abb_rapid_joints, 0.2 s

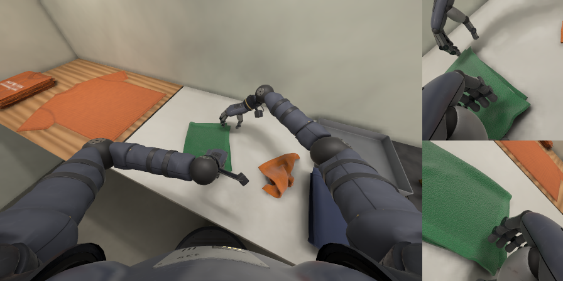R joints 62 24 -57 58 92 -70 -59, 636 -101 46, 0 7 -100, 17 98 7, 54, tips 15 13 125, 21 81 126, 4 82 126, -13 82 122, -28 83 110. L joints 63 21 -93 126 22 -90 83, 394 -37 47, 5 -3 -100, -94 33 -6, 54, tips 15 -13 125, 21 -81 126, 4 -82 126, -13 -82 122, -28 -84 109. Torso joints 662. Base. Head 0 52. Camera 126 -1 567, 62 0 -78, 0 -100 0
T_ROB_R: MoveAbsJ [62.2,23.6,-57.0,58.5,92.1,-70.3,-58.8], vmax, fine, tool0;
T_ROB_R: g_MoveTo 53.8;
T_ROB_R: Set_thumb [14.8,12.6,124.8];
T_ROB_R: Set_index [21.4,81.2,125.5];
T_ROB_R: Set_middle [3.8,81.6,125.6];
T_ROB_R: Set_ring [-12.6,81.8,121.6];
T_ROB_R: Set_little [-27.8,83.3,109.6];
T_ROB_L: MoveAbsJ [63.0,20.7,-92.5,125.8,22.3,-90.0,83.3], vmax, fine, tool0;
T_ROB_L: g_MoveTo 53.7;
T_ROB_L: Set_thumb [14.8,-12.9,124.7];
T_ROB_L: Set_index [21.2,-81.4,125.6];
T_ROB_L: Set_middle [4.0,-81.7,125.7];
T_ROB_L: Set_ring [-12.7,-82.1,122.0];
T_ROB_L: Set_little [-27.7,-83.6,109.4];
Set_torso [662.1];
Set_base [0.0,0.0,0.0];
Set_head [0.0,51.6];

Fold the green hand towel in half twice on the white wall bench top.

T_ROB_R: MoveAbsJ [62.6,24.8,-58.8,61.6,90.3,-66.3,-48.7], vmax, fine, tool0;
T_ROB_R: g_MoveTo 54.1;
T_ROB_R: Set_thumb [14.9,12.3,124.8];
T_ROB_R: Set_index [21.3,81.4,125.5];
T_ROB_R: Set_middle [3.8,81.7,125.6];
T_ROB_R: Set_ring [-12.6,82.0,121.7];
T_ROB_R: Set_little [-27.7,83.5,109.6];
T_ROB_L: MoveAbsJ [64.5,26.3,-90.0,125.9,25.8,-85.3,80.3], vmax, fine, tool0;
T_ROB_L: g_MoveTo 54.0;
T_ROB_L: Set_thumb [14.9,-12.6,124.7];
T_ROB_L: Set_index [21.2,-81.6,125.6];
T_ROB_L: Set_middle [4.0,-81.7,125.6];
T_ROB_L: Set_ring [-12.7,-82.3,122.1];
T_ROB_L: Set_little [-27.6,-83.6,109.4];
